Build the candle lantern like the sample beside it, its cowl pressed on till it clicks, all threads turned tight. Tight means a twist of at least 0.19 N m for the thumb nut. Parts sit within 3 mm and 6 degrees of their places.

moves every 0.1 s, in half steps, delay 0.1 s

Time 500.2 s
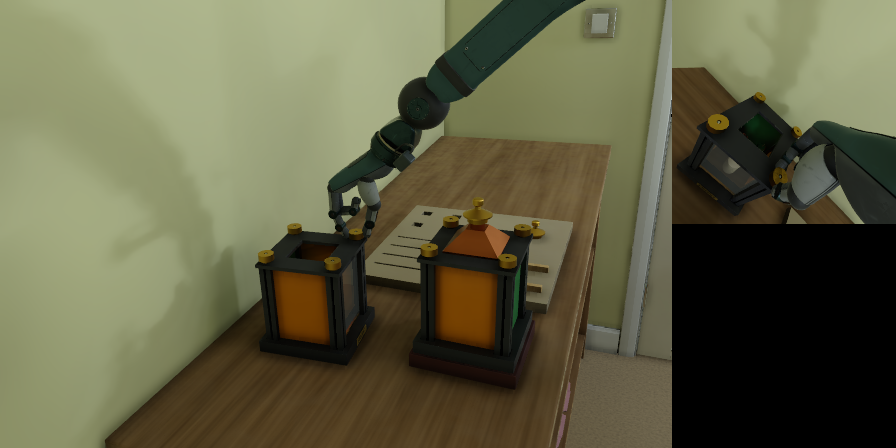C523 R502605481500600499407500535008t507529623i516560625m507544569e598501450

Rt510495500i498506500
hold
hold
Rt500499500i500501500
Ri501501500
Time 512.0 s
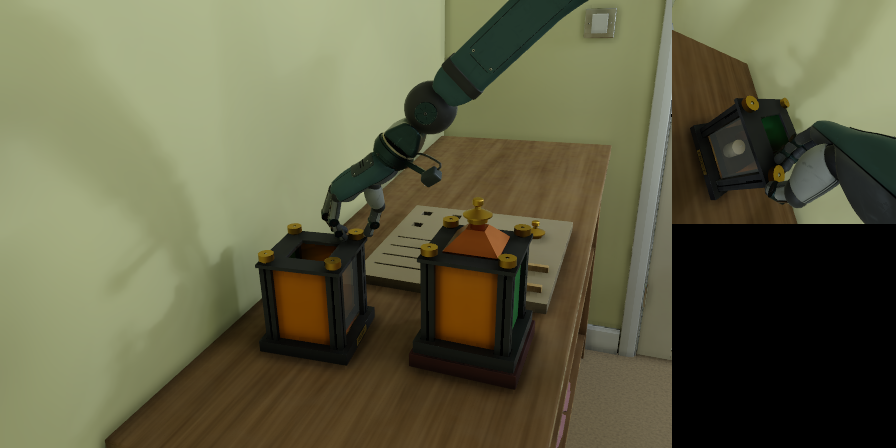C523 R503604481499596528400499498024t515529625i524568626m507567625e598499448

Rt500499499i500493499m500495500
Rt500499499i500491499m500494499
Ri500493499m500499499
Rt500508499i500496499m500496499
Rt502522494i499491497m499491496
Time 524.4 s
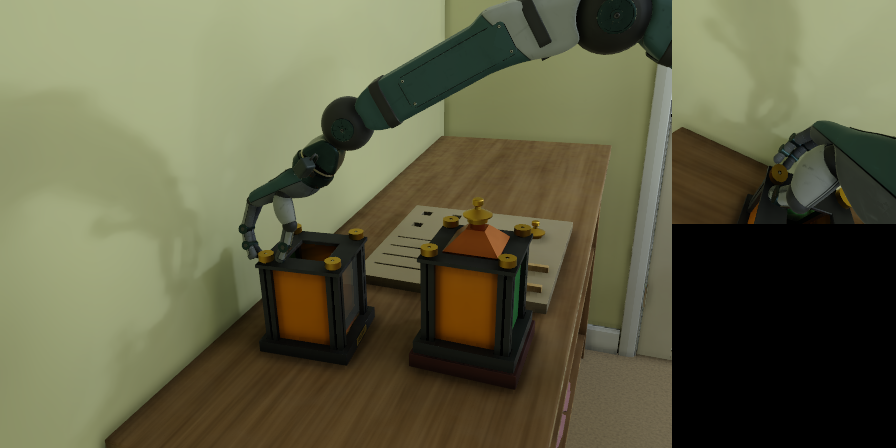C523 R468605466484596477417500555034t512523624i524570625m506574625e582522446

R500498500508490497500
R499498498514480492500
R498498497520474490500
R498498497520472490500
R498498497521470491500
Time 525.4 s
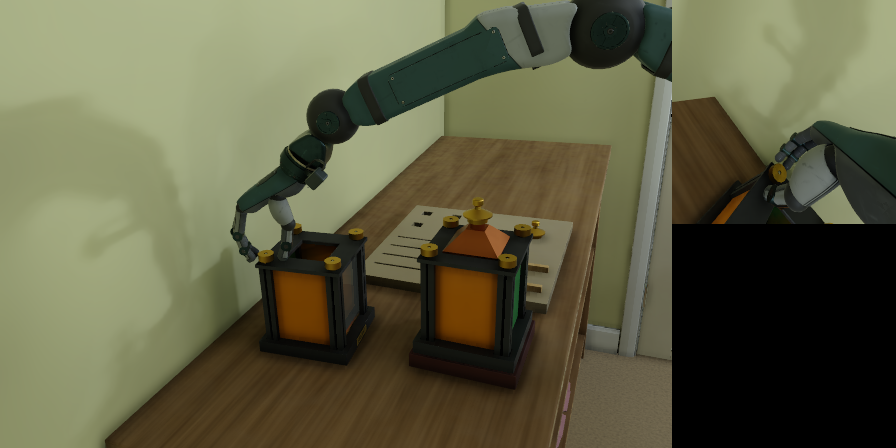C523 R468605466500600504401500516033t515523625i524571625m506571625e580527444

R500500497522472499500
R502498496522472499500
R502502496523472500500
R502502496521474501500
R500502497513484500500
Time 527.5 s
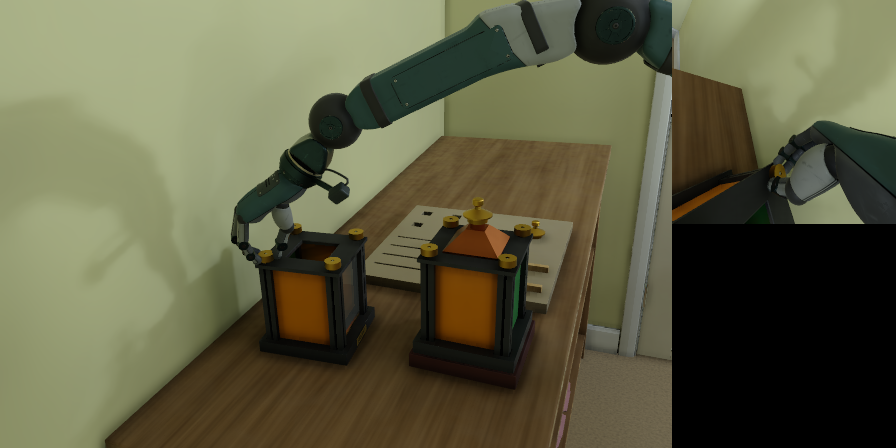C523 R468605465498598521400500492015t514533624i523563625m506563625e580526443

R499498506477530500500
R499498506478530501500
R500500507478530501500
R500500507478530504500
R500500507478532504500t510533484m499482491
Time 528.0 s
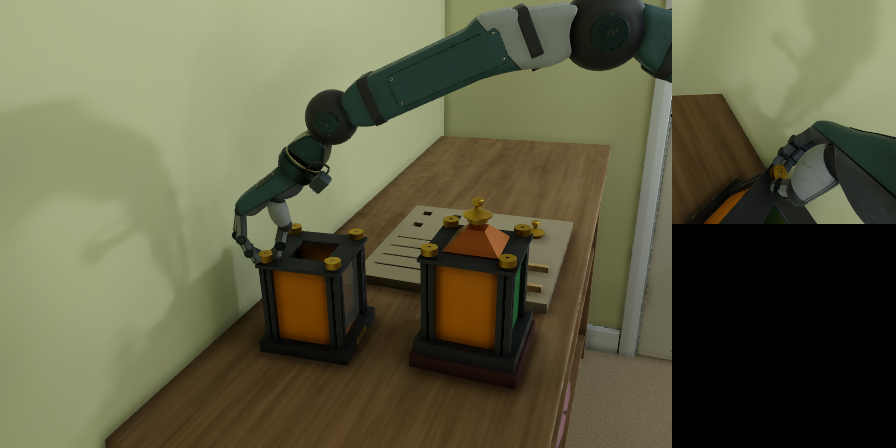C523 R468605465500600502402499519014t510534624i524561625m507563625e580527445

R502500506479530506500
R502500509479530506500t513533484
R503500508479530509500
R502500506480530510500
R504500505480528510500t515533484
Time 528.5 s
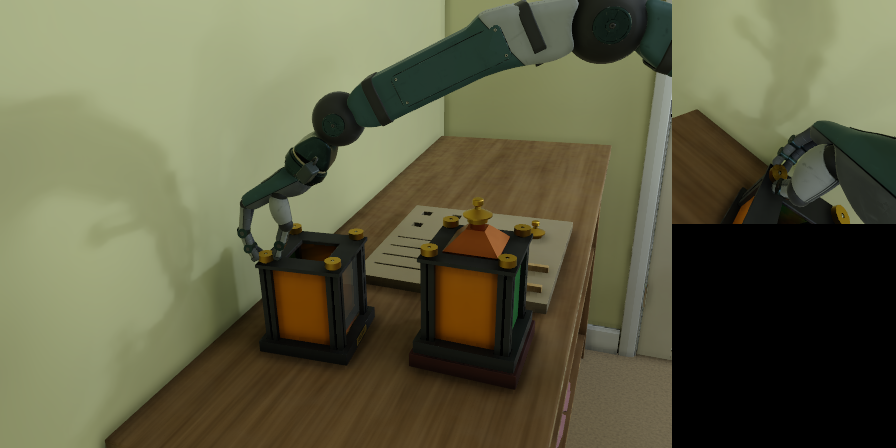C523 R468605466491598484411499545013t508535623i524562625m507564625e581524446

R502500503482526509500
R502500503488516507500t517532484i497485494m498480491
hold
Rt519532484m497480491
hold
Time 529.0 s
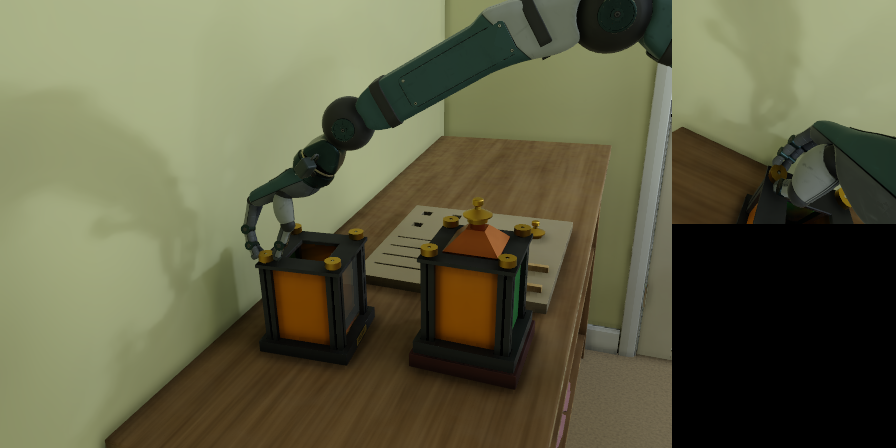C523 R468605466484596477416499555013t507535623i525562625m509564625e582522446

Rt520532484m496479490
hold
Rt515526490i497488496m498484494
Rt506509498i499496499m500495499
Rt498499500i499500500m502505502
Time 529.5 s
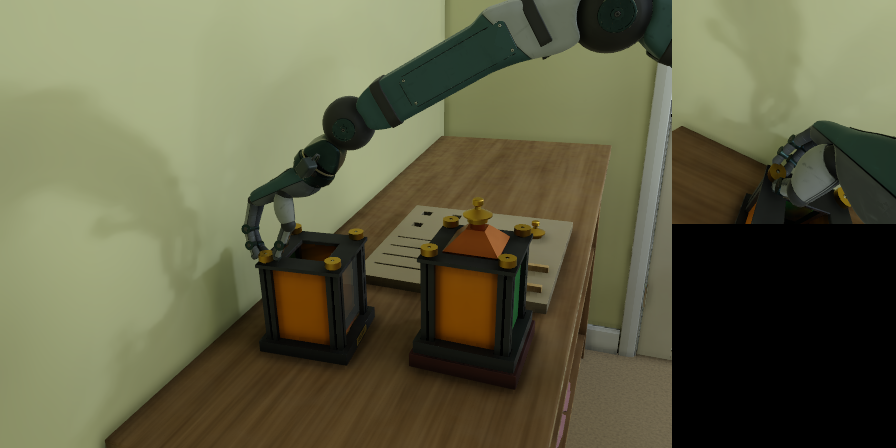C523 R468605466484596477416499555012t509535623i525563625m505561624e582522446

Rt498497500i500502500m501507501
Rt499495500i500504500m501508501
Rt504489500i499508499m501511500
Rt507489501m501510501
Rt506493501i499503500m500504500
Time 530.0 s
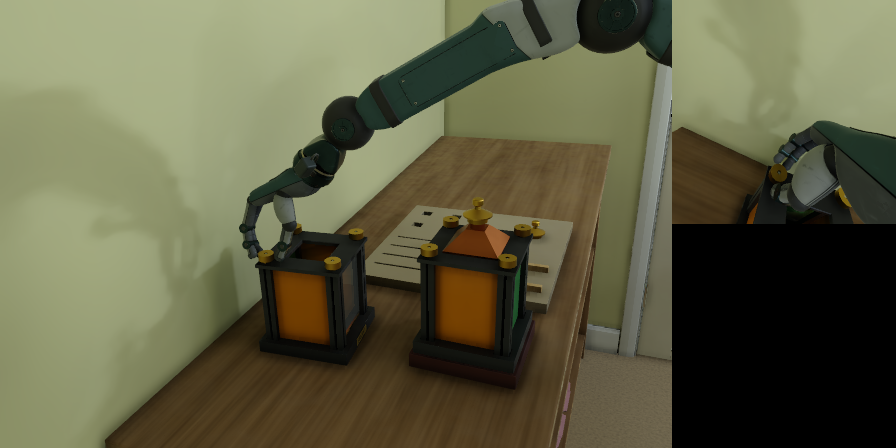C523 R468605466484596477417499555032t510525623i524571625m507573625e582522446

R500498500t504498501m500498500
R501490502
R501482502500500500500m500497500
R501476504t501501500
R502474506503498498500
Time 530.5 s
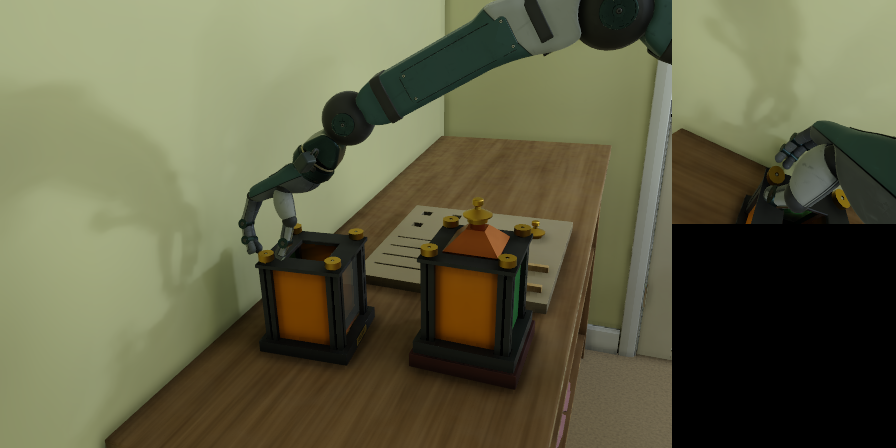C523 R468602466484596477417499555033t514523624i524570625m507571625e583521446

R505484514508490494500
R508494524516482491500
R509500531520478490500
R511498534522476489500
R513498533522474489500
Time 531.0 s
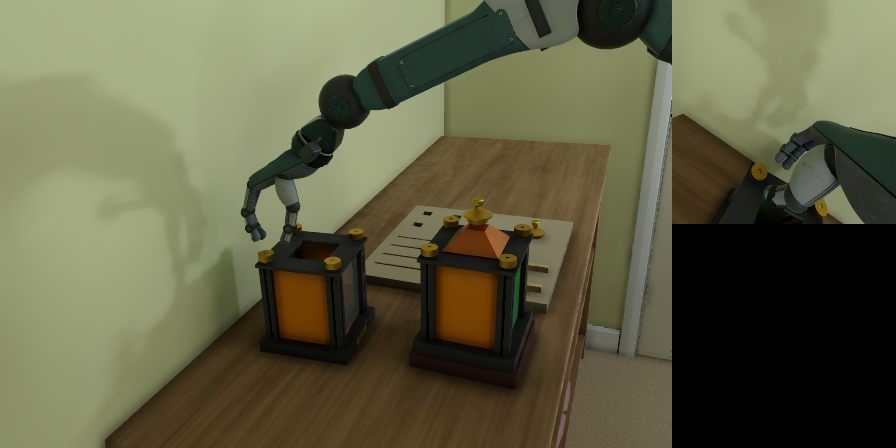C523 R471600473494599489409500542033t515523624i524570625m507571625e583522448

R514498535523474490500
R514500535522474493500
R514500535524474495500
R513498533524474495500
R513498533524474495500
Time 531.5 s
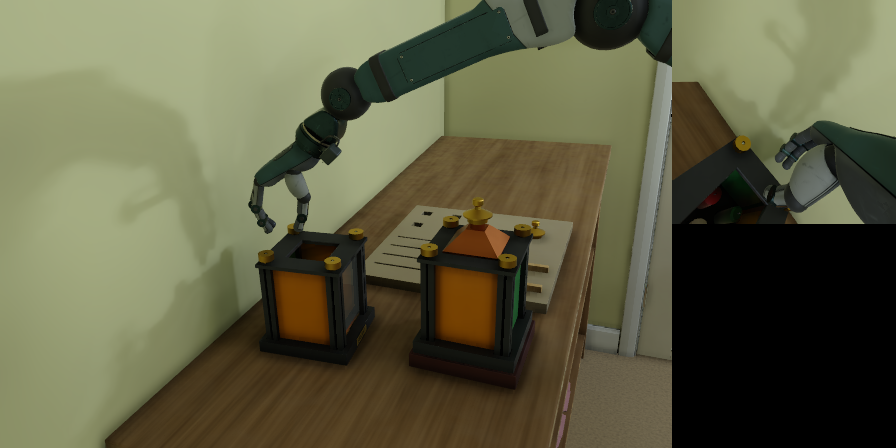C523 R474599483501600509402499518033t515523624i524570625m507571625e584522451

R514500535523476497500
R514500532522478499500
R512500526519482498500
R509500518513486497500
R506500511507494500500
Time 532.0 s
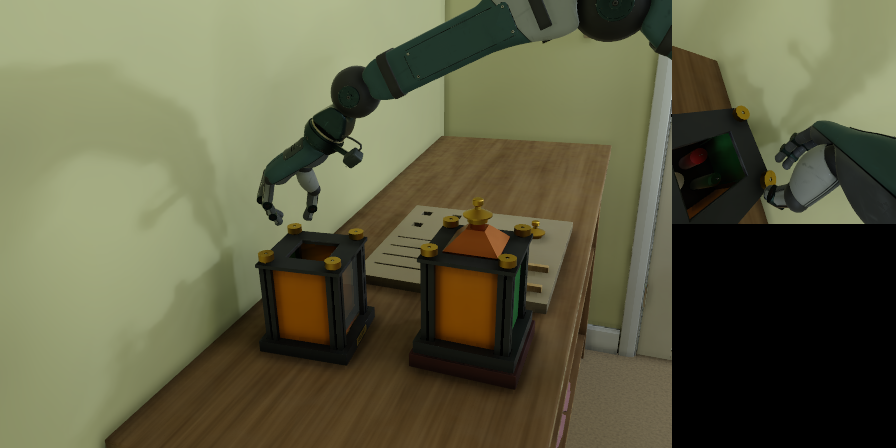C523 R477599490500596527400500500033t515523624i524570625m507571625e585519453

hold
hold
hold
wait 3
R497512500m500499500
R497524500
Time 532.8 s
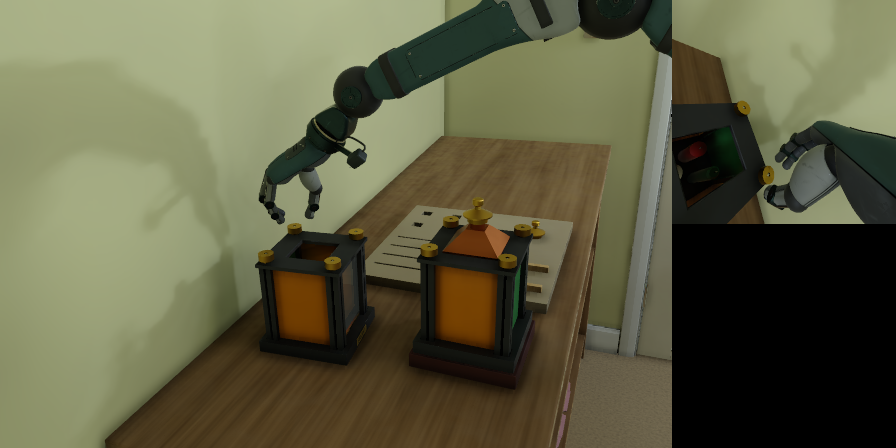C523 R477599491499596527400499499033t515523624i524570625m507571625e585519453

R497528500
R499524498
R500512500
R500504500
hold
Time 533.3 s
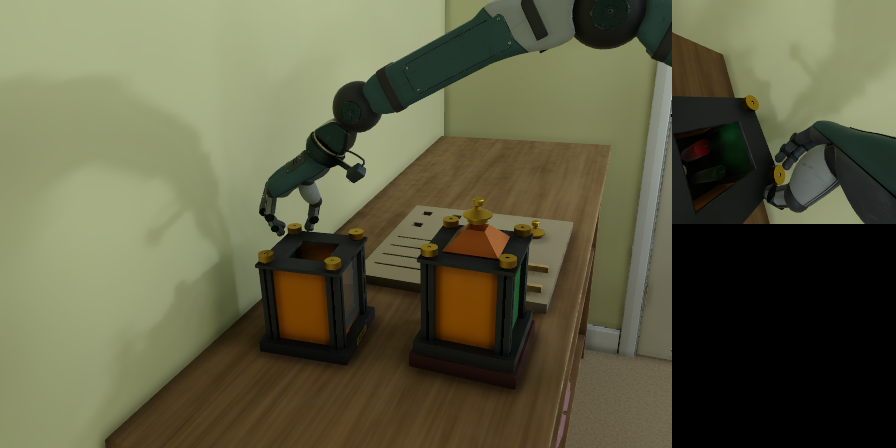C523 R477605491499596527400500499032t515523624i524570625m507570625e584522453

Rt500505500i500495500m500495500
hold
Ri500495500m500495500
Rt500504500i500495500m500495500
Rt500504500i500495500m500495500
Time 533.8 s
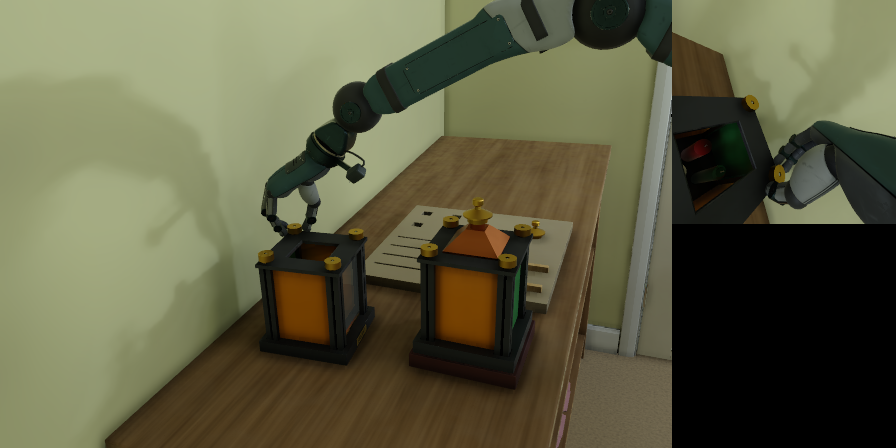C523 R477605491499596527400499499022t515528624i524565626m507564625e584522453

Rt500504500i500499500m500495500
R502500499500498497500t501506499i499496499m499497499
Rt502520493i498489496m499492495
R502500499500500500500t504531486i497482493m499485492
Rt504533485i497480493m499484492
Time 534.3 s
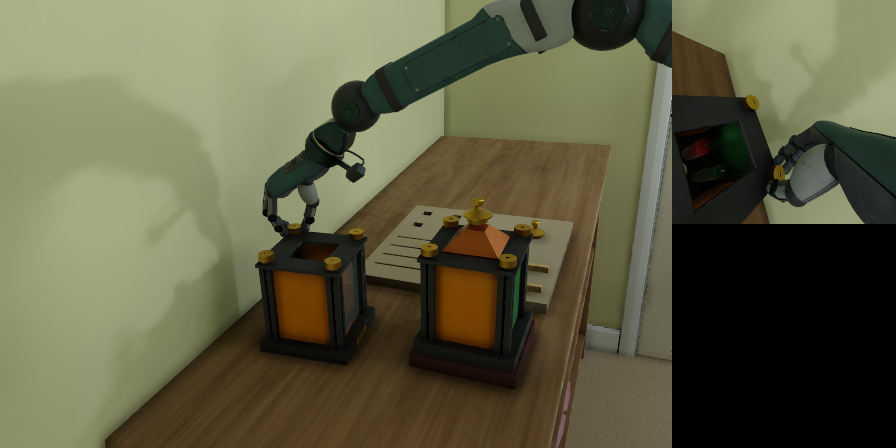C523 R477605491500596528400500498017t515531624i523565626m506561625e584522453

R500498500496506501500t504533485i498479492m499484493
R498498501487516500500
R498498501480524500500
R500498500478528501500
R500498500478530504500
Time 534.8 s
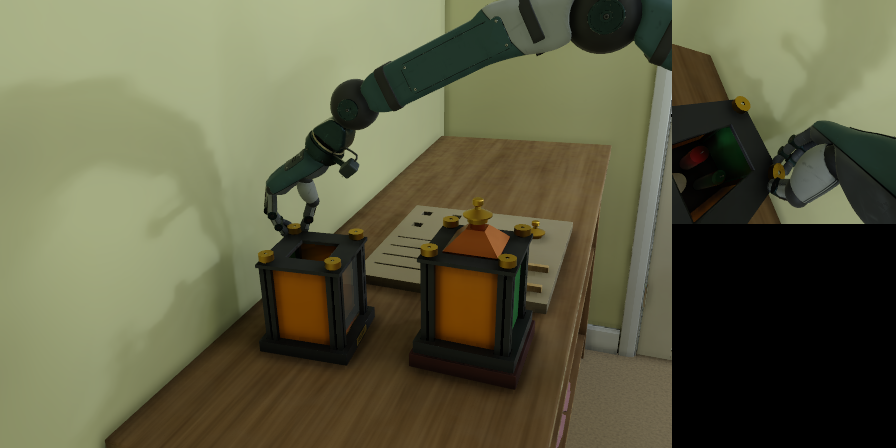C523 R477605492502599516401500514015t514532624i525564626m507561625e584524454

R500498500478530504500
R500498500478530504500
R501498502478530507500t508532485i496484493m499483492
R501498502479532509500
R501498502479532509500t511532485i496485494
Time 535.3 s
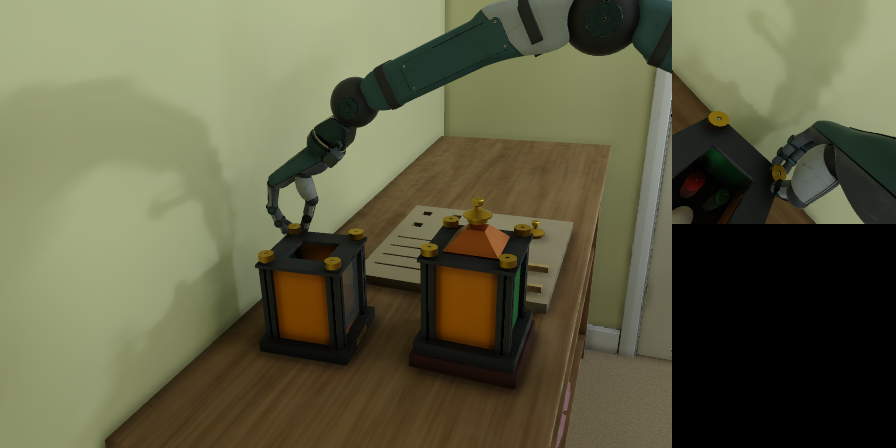C523 R477605492498600497408500540014t509532623i524560625m508562625e584524456

R501498502480532510500
R504500502481530512500t514532485
R504500502481530512500
R504500502481530515500t516532485i497485494
R503500500486524511500
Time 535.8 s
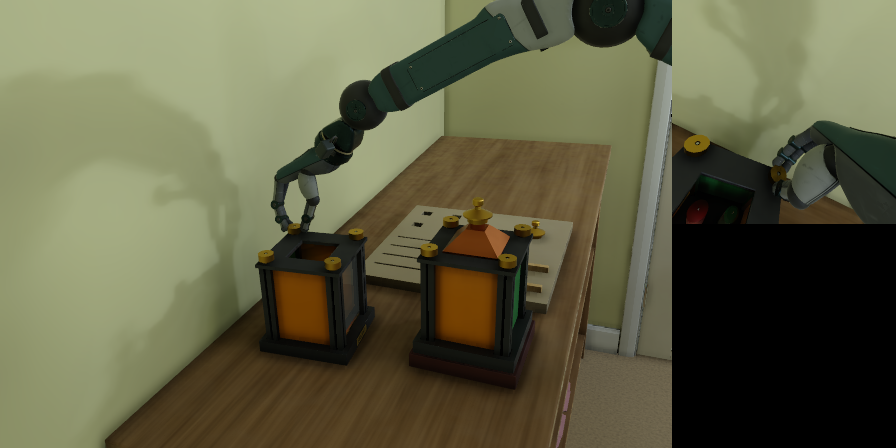C523 R477605492485597482422500562014t508533623i524561625m508562625e586521456

R502500499492512506500
Rt517532485i497483493m497481491
hold
Rt518532486m498483492
Rt518531485i495482492
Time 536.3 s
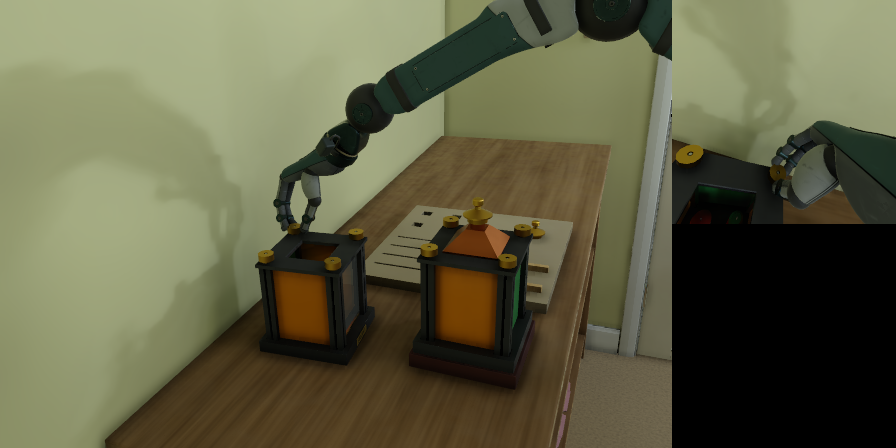C523 R478605492482596480425500566011t509534623i526561625m505560624e586520456

hold
R499500498500500500500
Rt519532485m500486494
hold
Ri494480492
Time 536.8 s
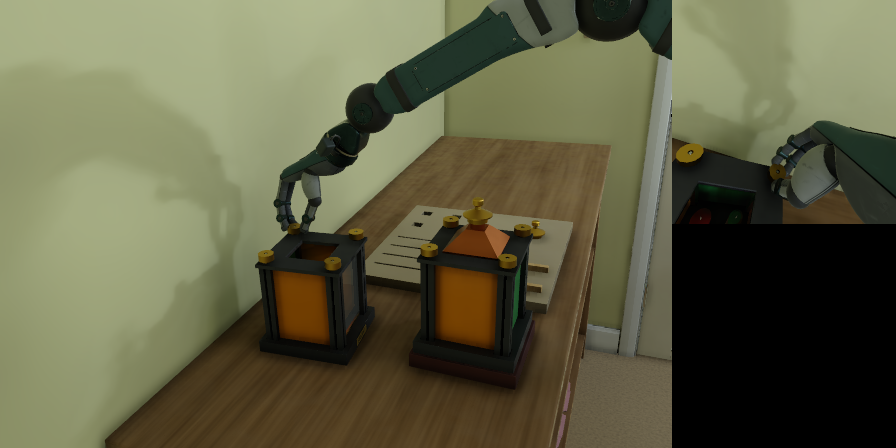C523 R478605492483596480425500566012t511534623i526562625m506560624e586520456

Rt512520492i496487495m500491496
Rt501504499i500497499m500498499
Rt493500499i502501500m500501500
Rt494498499i501504500m500503500
Rt496493499i500508500m500507500
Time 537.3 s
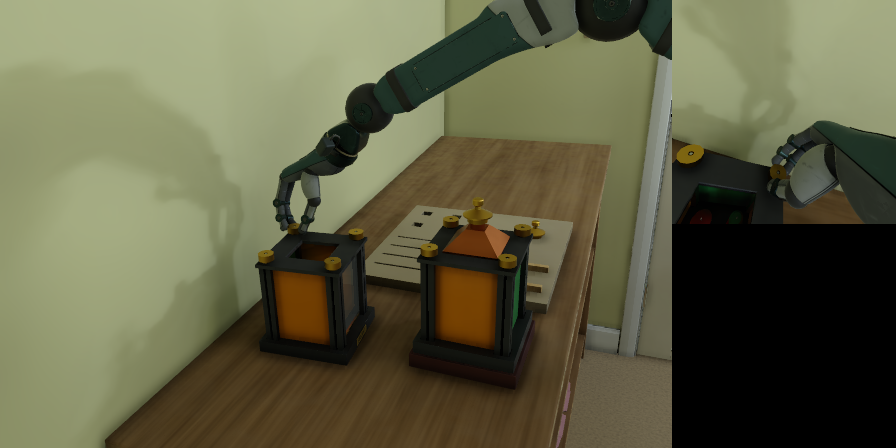C523 R478605492482596480425500566018t512530623i526564625m505562624e586520456

Rt500491500i500509499m500510500
Rt502492501i498505500m501511501
Rt503497501m501504501
R500498500503496498500t503500501m501500501
R497498500508486494500i499499500
